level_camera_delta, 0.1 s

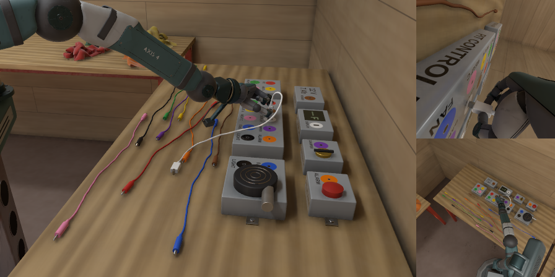R 181 408 952, 88 46 -14, 21 -10 97, 5, tips 18 33 106, 19 61 108, 6 45 63. Base. Camera 481, 0 46 89, 100 0 0

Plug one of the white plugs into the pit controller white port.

R499503500500500499495t501509496i501491496m500500500 B500500500
